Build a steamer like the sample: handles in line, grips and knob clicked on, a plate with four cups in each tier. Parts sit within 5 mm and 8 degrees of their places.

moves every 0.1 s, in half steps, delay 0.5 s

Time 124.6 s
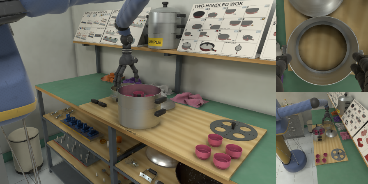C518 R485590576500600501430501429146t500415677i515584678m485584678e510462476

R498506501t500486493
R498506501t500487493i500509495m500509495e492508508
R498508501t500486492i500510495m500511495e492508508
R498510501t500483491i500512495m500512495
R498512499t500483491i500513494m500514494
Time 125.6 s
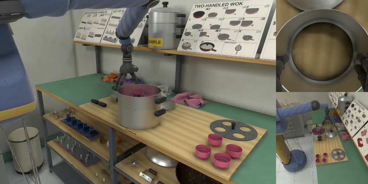C518 R486602576500600501430501429152t500410675i515592676m485592676e510471479

R507394447500526500500t500487495i500519490m500519490e537442453
R512404429498536501500t500486495i500518490m500518490e544444441
R517410421498542501500t500485494i500517490m500517490
R517412421498542501500i500516490m500516490e546450430
R516418417496544501500m500516490e534434431
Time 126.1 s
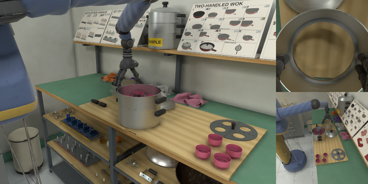C518 R487591574500600501427501431152t500413675i515595675m485595675e511466476

R517422413496546501500e532428423
R520438402498552501500t500481492e532434417
R521456391498556501500e542458408
R522466387497558503500t500480491e551482402
R524470388497558503500t500479491m500515491e546488401
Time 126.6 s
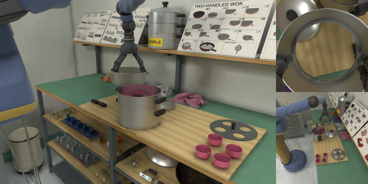C518 R491567554501600502408502461152t500417678i515600673m485600673e524449458

R524470388498560501500t500477490e531464399
R522470387498560501500t500477490e527466398
R520474387498558501500t500478490e534490394
R519484392497554503500t500477490i500515491m500515490e535508398
R517496413497544503500e526512419
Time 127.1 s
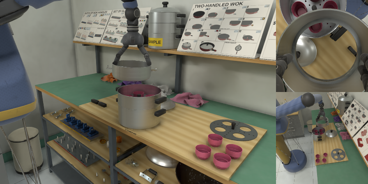C518 R497554526501600501401501512152t500417678i515600673m485600673e535435433

R511504441498532501500t500477490
R503504472498516501500t500476489
hold
Rt500476489m500517491
Rt500475488
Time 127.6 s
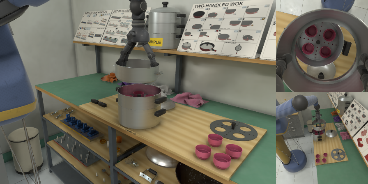C518 R503549496501600501421500561152t500416677i515599673m485599673e544430404

Ri500517490
hold
R498496499t500475488m500518489
hold
Ri500518489
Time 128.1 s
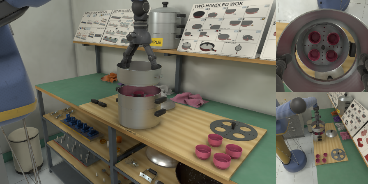C518 R505550491500600501428500569152t500416677i515598673m485598673e547431397

Ri500519489m500519488
Rm500520488
hold
Rt500475489i500520488
Rm500521488
Rm500521487
Rt500474488i500520488
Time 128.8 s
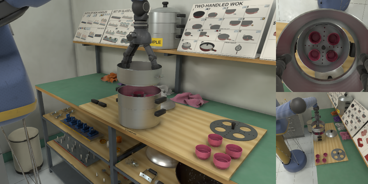C518 R505550490500600500428500569152t500415677i515598674m485597674e547431397

Rt500473487
Ri500520488
Rt500472486i500520487m500521486
hold
Rt500471486
Ri500521486m500522486
hold
Ri500522486m500523486
Rt500471486
Ri500523487
Rm500523486
Rt500470485
Rm500523486
Ri500522485
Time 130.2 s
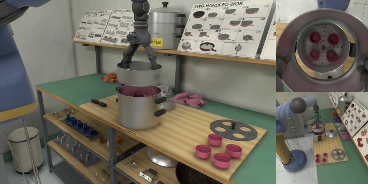C518 R505550490500600500428500569152t500415677i515598673m485598673e547431397

Rt500469484i500523485m500523485
Rt500468484
Rm500524484
Ri500523485
hold
Rt500467483i500524484
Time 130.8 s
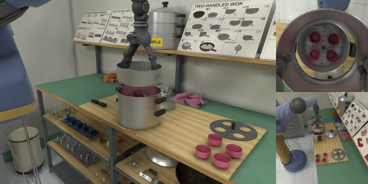C518 R505550490500600500428500569152t500416677i515599674m485599674e547431397

hold
Rm500525484
R496498499t500466483
R496512499497500497500
R496532501495500495500t500466482m500525483
R494544502497502495500t500465481
R496546499497502495500t500464480i500525483
R498536499m500526482
R496522499t500464480e502512508
R496514499
R496512499t500466482i500524485m500525484
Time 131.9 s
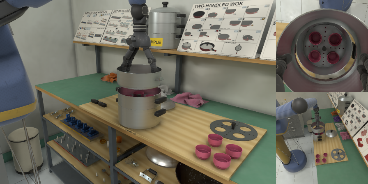C518 R505555491503600498428503569152t500416677i515599673m485599674e547433400

R496508499
R494500502t500468485i500521488m500522487
R495498503m500521488
R493498504t500469485i500520489
Ri500519489m500520489
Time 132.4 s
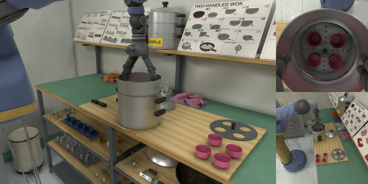C518 R504564490504600497428505570152t500415677i515598674m485598673e547437405

Rt500469483
Rt500482492i500507497m500510495
R496500501t500496497i500490502m500495501
Rt500500498i500492502m500491502
Ri500492502m500493502
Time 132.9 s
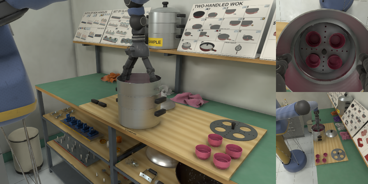C518 R504565491503600498428504570152t500414678i515597675m485597675e548438405

Rt500504500i500493501m500491501
Rt500503502i500495502m500495502
Rt500512504i500488504m500489504
Rt500500501i500498501m500498501
Rt500507502i500493502m500492502
Rt500512502i500490502m500489502
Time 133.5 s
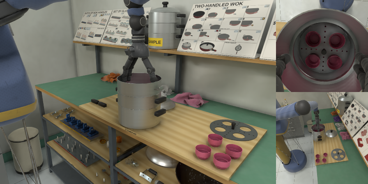C518 R504565491504600497428505570152t500413676i515589677m485589677e547438406

Rt500516503i500488502m500487502
Rt500494498i500505498m500505498
Rt500485496i500511497m500511497
hold
Ri500505498
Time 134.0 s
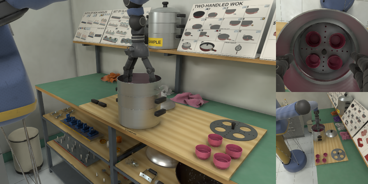C518 R504565491504600497428505570138t500419679i515580680m485580680e547438406

Rt500498499m500502499
hold
R496494499
R496476499
R498454501t500504500i500497500m500497500
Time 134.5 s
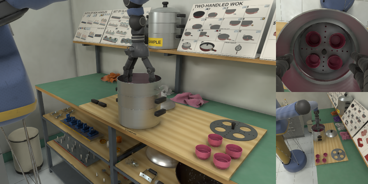C518 R504565491504600497428505570141t500417678i515581679m485581679e547438406

R508428498t500513500i500489500m500489500e493462473
R521412494i500489500m500489500e489448459
R556438485i500489500m500489500e486442448
R591480476t500504500i500489500m500489500e500472438
R609502474501500502500t500504500i500489500m500489500e514506434
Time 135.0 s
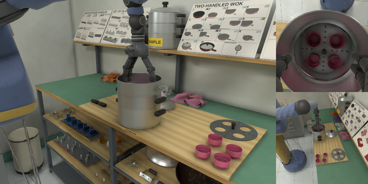C518 R504563491504600497428505570145t500415677i515583678m485583678e547437406

R615508472t500505500i500489500m500489500e519520437
R611508473502500499500t500507500i500489500m500489500e516520444
R607508474t500508500i500488500m500489500e515520453
R603514473t500509500i500488500m500489500e515526461
R604524473500500500500t500509500i500488500m500488500e519544464
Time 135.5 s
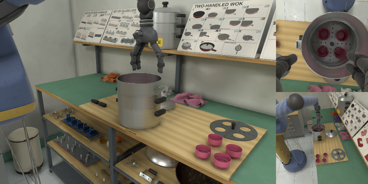C518 R516548488504600497428505569117t500429677i515568678m485568678e545425394

R601538476t500509500i500488500m500488500
R599550476t500509500i500488500m500488500
R591558478501500498500t500509500i500488500m500488500
R589562477t500511500i500488500m500488500
R587564477t500512500i500487500m500487500e514544498
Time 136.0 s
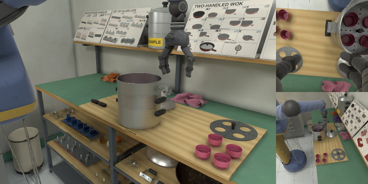C518 R547552480502600498428503569090t500439677i515551678m485552678e549430379

R587564477501500498500t500512500i500489500m500488500e512540505
R588564479t500513500i500494500m500494500e513546509
R588566479504500499500t500513500i500496500m500496500e513550511
R586564482i500499500e516570506
R584560480t500505498i500495498m500494498e518588504
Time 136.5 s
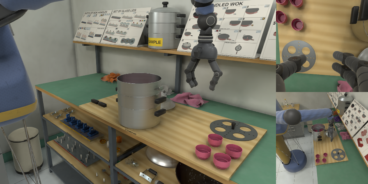C518 R575566473501600499428502569059t500452677i515534678m485534678e553443374

R566550483t500504500i500499500m500499500e514578505
R545536488t500505498i500497499m500497499e509558510
R522516496t500510497i500494498m500494498e504534509
R504502499t500501500i500501500m500501500e502520501
Ri500503501m500503501e501510504
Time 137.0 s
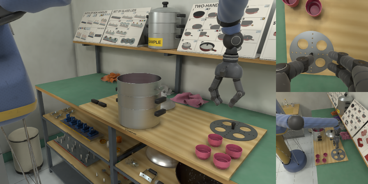C518 R600584467500600500428500569029t500471677i515523678m485524678e557455376

hold
hold
R496510501
R496526501
R496540501
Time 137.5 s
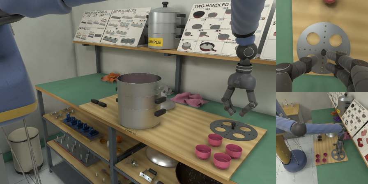C518 R612593464500600500428500569015t500480675i515518676m485518677e559467376

R497546503
R496544501
R496534501t500503500i500497500m500497500
R496518501t500504500i500495500m500495500
Rt500504500m500495500
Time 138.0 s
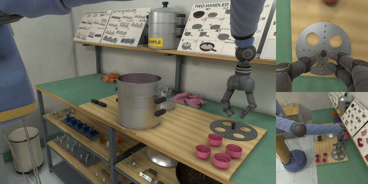C518 R611596464501600500428500569023t500476676i515522678m485522678e559469376

Rt500504500i500495500m500495500
Rt500504500i500495500m500495500
Rt500504500i500495500m500495500
Rt500504500i500495500m500495500
Rt500504500i500499500m500495500
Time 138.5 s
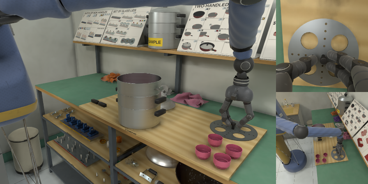C518 R611607464501600500428501569019t500478676i515520678m485520678e559475379

Rt500499500m500494500
Rt500501500i500498500m500497500
Rt500504498i500495498m500497498
Rt500508497i500493497m500496497
R496494499
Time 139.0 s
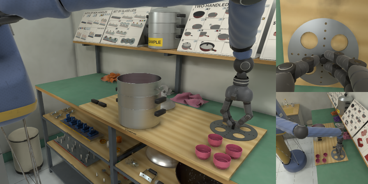C518 R611607465501600500428500569008t500483676i515514679m485513678e559475378

R492476500i500494498
R484454502t500507497e498476501
R462430506t500508497i500493498m500495498
R437414510m500494498
R423410512t500509497i500492497
R417414515
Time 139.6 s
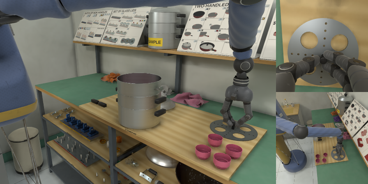C518 R611607465501600500428501569004t500485676i515513678m485510678e559475378

R415416516e494460491
R413416516m500493497
R413414515
R413414515
R413414516e491460504
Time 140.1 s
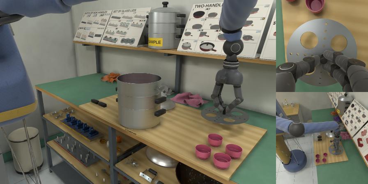C518 R597587467502600501428501569003t500485676i515513678m485510678e558465372

R411416517499498502500
R406422519
R401432518e491466513
R393444520e480434526
R390460521e472416534
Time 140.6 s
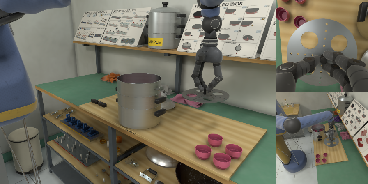C518 R574565471502600501428501569003t500486676i515513678m485510678e556454367

R384470522e477440539
R379480521e487472538
R383490520e494488539
R388498521e495494545
R409504517e497500542
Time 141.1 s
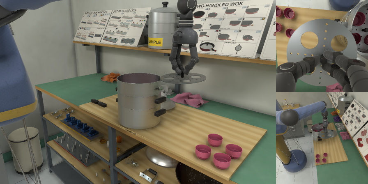C518 R548548476502600501427501569003t500486676i515513678m485510678e553440369

R435506513e500506531
R464504505e502508514
R486500502e502508501
Re503506495
hold
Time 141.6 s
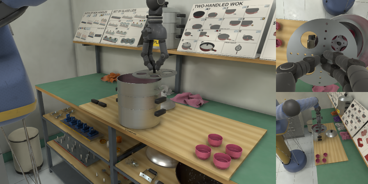C518 R518545482502600501427501569003t500486676i515513678m485510678e548429381

R494496502501498502500
R483498515
R470502527501496504500
R462512537499494504500
R460524537499494504500
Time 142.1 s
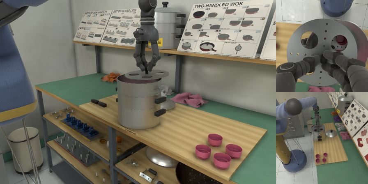C518 R512546483501600501427500569003t500486676i515513678m485510678e548429386

R471542524501496504500e506528531
R489558507e512536513
R498560499e513540509
R497554497e512536507
R496538499
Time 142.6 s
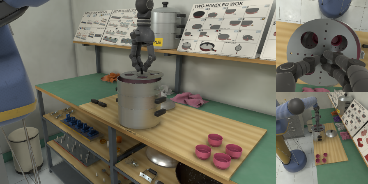C518 R506549489498600500425498566003t500486676i515513678m485510678e547431392

R496526501t500507497i500493497m500495498
R496512501t500503499i500497499m500498499
Rt500499500i500501500m500501500
R498500499t500498500i500503500m500503500
Rt500497500i500504500m500504500
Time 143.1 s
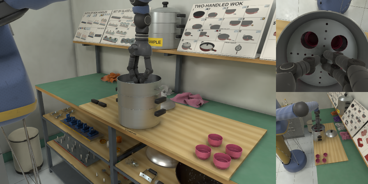C518 R504564491496600501424497565003t500486676i515513678m485510678e549439399

Rt500496500i500505500m500505500
Rt500493500i500508500m500511501
Rt500495500i500507500m500511501
Ri500504500m500507500
Ri500501500m500502500
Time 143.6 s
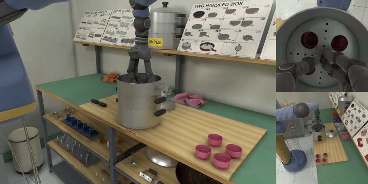C518 R504567491496600501424497565006t500484677i515514678m485511677e550441400

R496494501
R496476501i500499500m500499500
R499452498t500496500i500503500m500503500
R518434483498498501500t500488500i500511500m500511500
R542430464496496501500t500480500i500520500m500520500e498464438
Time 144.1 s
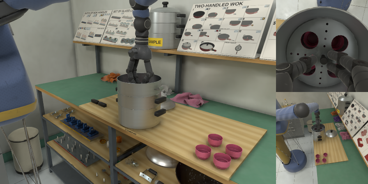C518 R504567491496600501424497565023t500477677i515522678m485523678e550441400

R568452445494494502500t500482500i500518500m500518500e503478425
R586478434492492502500e508498421
R597496429492490502500e509508423
R597500429492490502500e508510428
R595510428492490500500e507514438
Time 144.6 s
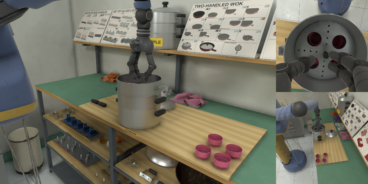C518 R507556489496600500424497564035t500470677i515528678m485528678e549437395

R589524429492490500500e507520449
R582546435492490500500e510530460
R579564440492492500500e513538472
R576576443494492500500e513542480
R572580444494492500500e512544484
